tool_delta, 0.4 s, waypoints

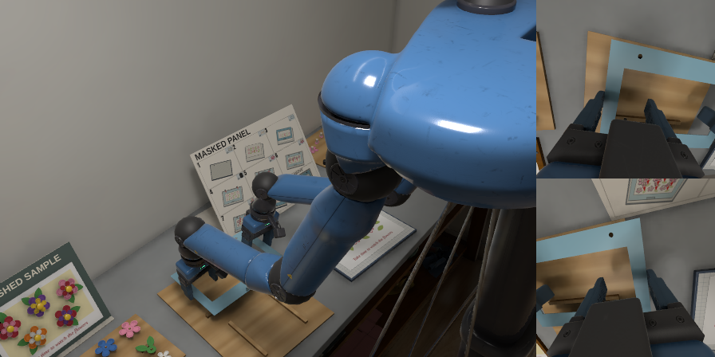R -78 1046 1114, -17 99 3, 72 10 68, 73. L -223 1046 977, -2 98 18, 72 -10 68, 73. Base. Camera 1107, -3 59 81, 100 4 0

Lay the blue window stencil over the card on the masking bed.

R450648479500500501499 L449650509500499501499 B500500500
